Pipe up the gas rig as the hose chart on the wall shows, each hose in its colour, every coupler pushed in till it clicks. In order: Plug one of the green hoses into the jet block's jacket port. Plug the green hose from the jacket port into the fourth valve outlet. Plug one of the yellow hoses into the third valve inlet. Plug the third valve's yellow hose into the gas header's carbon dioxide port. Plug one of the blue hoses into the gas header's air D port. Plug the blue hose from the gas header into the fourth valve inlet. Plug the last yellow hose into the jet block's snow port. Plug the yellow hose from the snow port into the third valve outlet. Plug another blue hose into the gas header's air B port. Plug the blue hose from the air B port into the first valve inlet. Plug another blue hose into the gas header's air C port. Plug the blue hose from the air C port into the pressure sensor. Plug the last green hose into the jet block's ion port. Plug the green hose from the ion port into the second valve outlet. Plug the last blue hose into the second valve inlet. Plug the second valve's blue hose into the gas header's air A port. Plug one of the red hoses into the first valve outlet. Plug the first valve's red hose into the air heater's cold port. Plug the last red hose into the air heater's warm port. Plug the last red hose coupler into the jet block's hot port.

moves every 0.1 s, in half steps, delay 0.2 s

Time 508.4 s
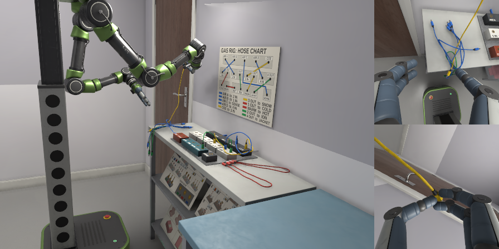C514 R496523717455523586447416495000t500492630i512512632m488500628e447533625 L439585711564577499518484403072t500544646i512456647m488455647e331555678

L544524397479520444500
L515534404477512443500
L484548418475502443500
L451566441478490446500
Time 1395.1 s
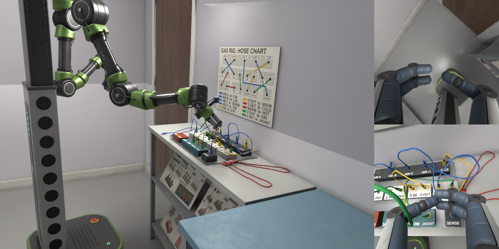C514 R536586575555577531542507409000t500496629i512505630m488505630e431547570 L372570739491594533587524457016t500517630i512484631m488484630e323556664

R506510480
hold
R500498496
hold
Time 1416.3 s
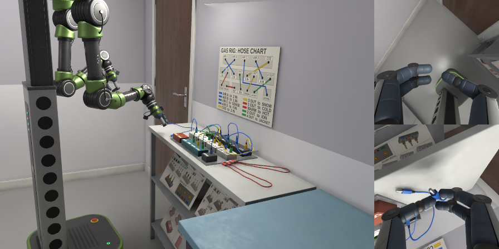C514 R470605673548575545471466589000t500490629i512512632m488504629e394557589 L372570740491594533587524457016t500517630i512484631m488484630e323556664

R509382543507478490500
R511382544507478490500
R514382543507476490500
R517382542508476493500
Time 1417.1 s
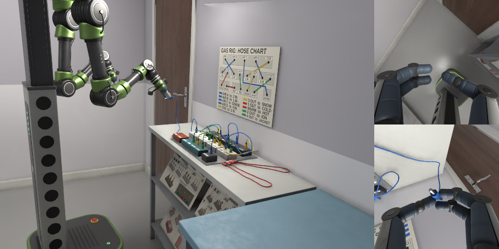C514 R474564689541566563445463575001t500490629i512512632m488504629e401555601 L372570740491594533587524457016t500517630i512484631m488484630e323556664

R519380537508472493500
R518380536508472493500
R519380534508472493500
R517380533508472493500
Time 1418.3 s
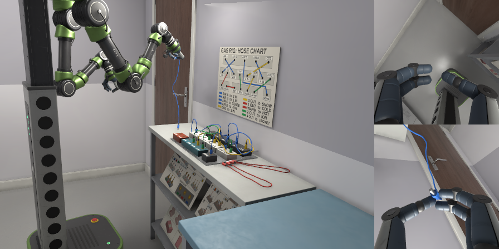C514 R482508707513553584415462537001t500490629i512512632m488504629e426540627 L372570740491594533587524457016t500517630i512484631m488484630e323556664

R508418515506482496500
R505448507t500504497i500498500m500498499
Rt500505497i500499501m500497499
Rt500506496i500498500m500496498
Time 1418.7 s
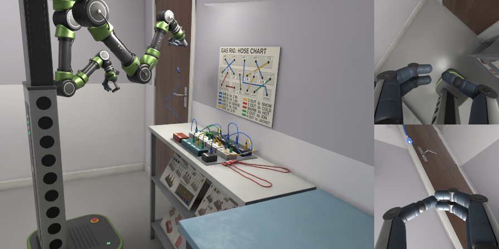C514 R484490711502549587410463524000t500493628i512505627m488504629e437530634 L372570740491594533587524457016t500517630i512484631m488484630e323556664

Rt500506497i500497499m500495498
Rt500506497i500496499m500495498
Rt500506497m500495498
Rt500502499i500499500m500497499
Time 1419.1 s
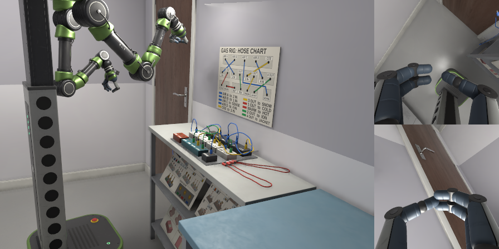C514 R484487712501549587410463521000t500496626i512504628m488503628e438527635 L372570740491594533587524457016t500517630i512484631m488484630e323556664

Rt500499502i500502502m500500501
hold
Rt500499501m500500501
Rt500501500i500500501m500499500
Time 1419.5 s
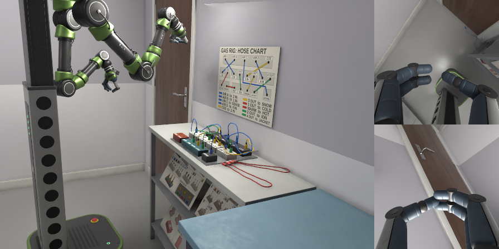C514 R485487712501549587410463522000t500495627i512504629m488503629e438527635 L372570740491594533587524457016t500517630i512484631m488484630e323556664

Ri500499500
hold
hold
Rm500499499
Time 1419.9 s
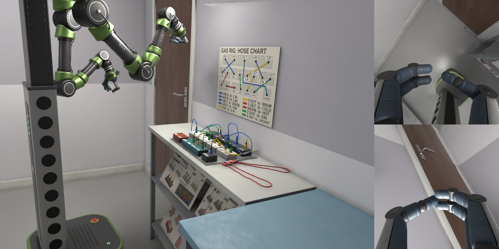C514 R485487712501549587410463522000t500495629i512505630m488503630e438527635 L372570740491594533587524457016t500517630i512484631m488484630e323556664

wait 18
R500516491495498502500t500499500i500501500m500501500
R502538483490496502500t500492501i500508501m500509501
R506566474482492504500t500481501i500517501m500519501
R509584469478490504500t500478500i500521500m500521500
R508594466473490504500i500517500m500517500
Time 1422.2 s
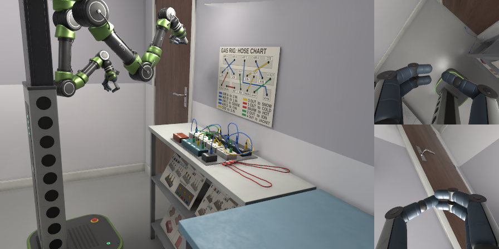C514 R485491711499552586410463522000t500491629i512508630m488507631e438529633 L372570740491594533587524457016t500517630i512484631m488484630e323556664

R507598468474490502500
R507600468474492502500t500497500m500505500
R507602470474492502500
R504602471475492501500
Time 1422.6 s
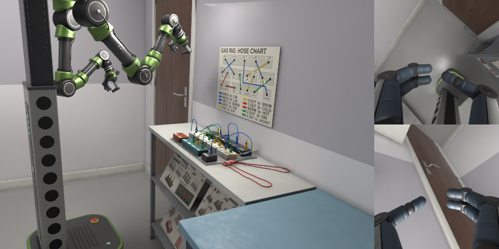C514 R486506706493563577409464522038t500472629i512527631m488526631e436533628 L372570740491594533587524457016t500517630i512484631m488484630e323556664

R503600472473492500500
R503602472473492500500
R502602474474492498500
R501604476476494499500
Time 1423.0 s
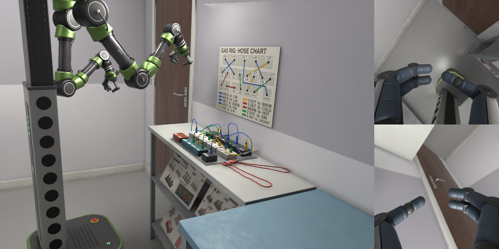C514 R487521701490572568409466522039t500471629i512528631m488528631e433537625 L372570740491594533587524457016t500517630i512484631m488484630e323556664

R501604476477494497500
R500604478477494497500
R499602479478494495500
R499586484481496497500
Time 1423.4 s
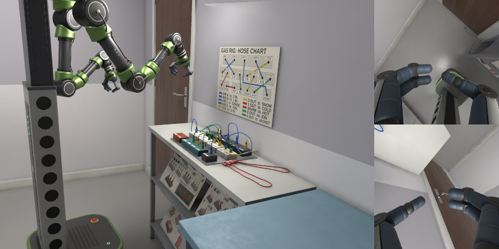C514 R488541697488582556407471523040t500471629i512528631m488528631e428542621 L372570740491594533587524457016t500517630i512484631m488484630e323556664

R500568487486498497500
R500540491
hold
hold
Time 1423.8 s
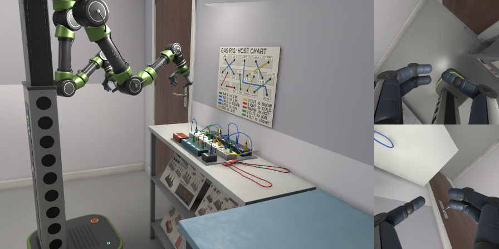C514 R488554694488587547406474524040t500471629i512528631m488528631e426544619 L372570740491594533587524457016t500517630i512484631m488484630e323556664

hold
hold
R484506483503506499500t500504500i500496500m500495500
R468516466504512500500t500512500i500488500m500488500
R447528441509520500500t500506497i500495498m500495498
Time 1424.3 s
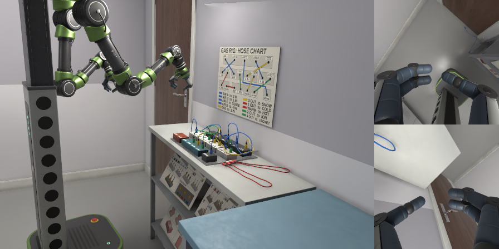C514 R488557694488588546406475524039t500471629i512528631m488528631e425545618 L372570740491594533587524457016t500517630i512484631m488484630e323556664

R433534428512526499500t500502500i500498500m500497500
R426538420514530498500t500502500i500498500m500498500
R423540418513530497500t500510496i500492498m500492497
R423542418513530497500t500502501i500497500m500497500
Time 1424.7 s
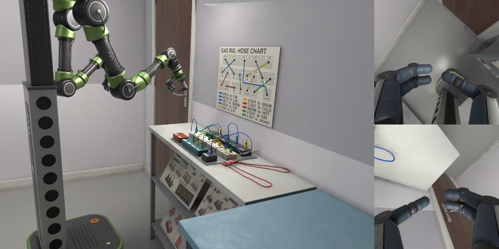C514 R482560687493586550409474532025t500479628i512521630m488521630e417550611 L372570740491594533587524457016t500517630i512484631m488484630e323556664

R423542418513530497500t500502499i500498499m500497499
R423542418513532497500t500509496i500493497m500492497
R425540419512532495500t500502500i500498500m500498500
R434534431511526497500t500508496i500493498m500494498
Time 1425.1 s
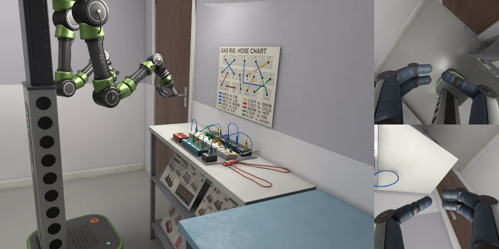C514 R469567674504582557415473545017t500483628i512517629m488516630e401556594 L372570740491594533587524457016t500517630i512484631m488484630e323556664

R449526445509520496500t500494504i500503503m500504503
R470516467505512498500
Rt500494504
hold
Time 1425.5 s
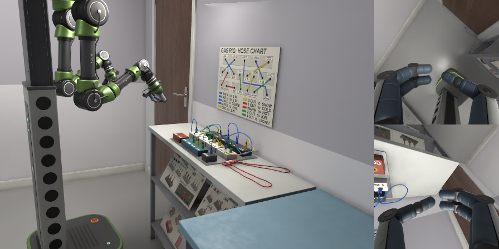C514 R459573662515578560422471556006t500489626i512512628m488512628e386557577 L372570740491594533587524457016t500517630i512484631m488484630e323556664

R498500499
hold
hold
hold
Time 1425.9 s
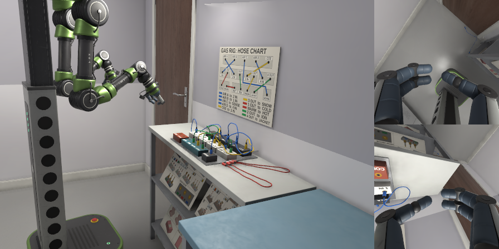C514 R457574660517578561424471558016t500483629i512516631m488516631e383557574 L372570740491594533587524457016t500517630i512484631m488484630e323556664

B501504500
B503512500
R497500501 B506522500
B509530500
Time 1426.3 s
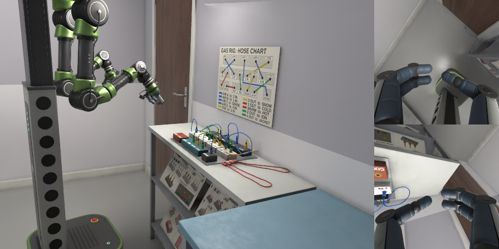C514 R457574661517578561424471558016t500483629i512516631m488516631e383557576 L371570741491594534587524457016t500517630i512484631m488484630e323556666

B512538500
B514546500
B515553500
B516558500
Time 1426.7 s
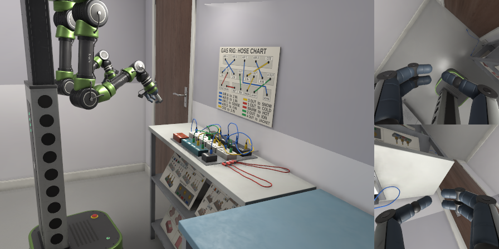C514 R453574674517578561424471558016t500483629i512516631m488516631e380557586 L367570754491594534587524457016t500517630i512484631m488484630e320556676

B518562501
B519565501
B520568500
B521570500
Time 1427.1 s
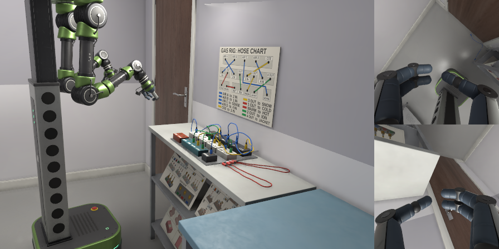C514 R445574699517578561424471558016t500483629i512516631m488516631e372557610 L359570778491594534587524457016t500517630i512484631m488484630e312556700

B521570500
B520568500
B519565500
B518562501
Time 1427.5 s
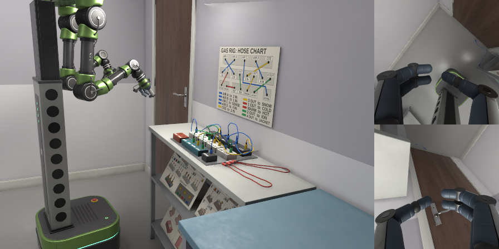C514 R436574728517578561424471558016t500483629i512516631m488516631e364557638 L351570807491594533587524457016t500517630i512484631m488484630e303556728

B516557500
B515551500
B513545500
B511538500
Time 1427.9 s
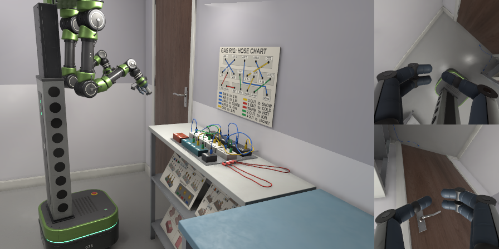C514 R428574753517578560424471558016t500483629i512516631m488516631e355557664 L342570833491594533587524457016t500517630i512484631m488484630e295556754

B508529500
B506520500
B504511500
B504506500
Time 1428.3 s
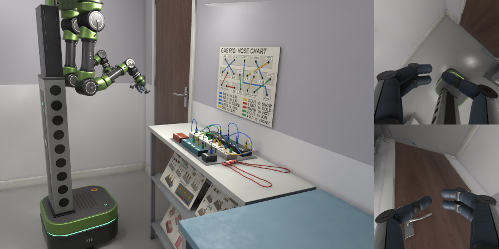C514 R423574769517578560424471558016t500483629i512516631m488516631e350557682 L337570848491594533587524457016t500517630i512484631m488484630e289556772

B509508500
B520516500
B531525500
B540532501
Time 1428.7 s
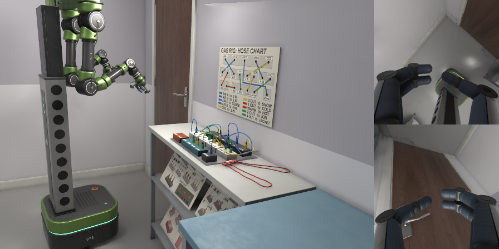C514 R423574771517577561424471558016t500483629i512516631m488516631e350557685 L338569850491594534587524457016t500517630i512484631m488484630e290556775

B546538501
B549540500
B549539500
B545536500
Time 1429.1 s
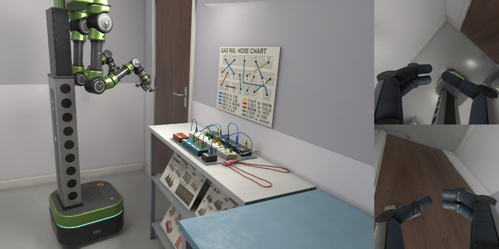C514 R430574794517578561424471558016t500483629i512516631m488516631e356557704 L345570873491594533587524457016t500517630i512484631m488484630e296556794

B538531500
B529524500
B519515500
hold
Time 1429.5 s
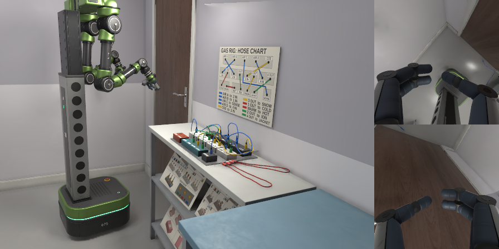C514 R437574816516578560424471558016t500483629i512516631m488516631e363557727 L352571895490594533587524457016t500517630i512484631m488484630e303556817

hold
hold
hold
hold
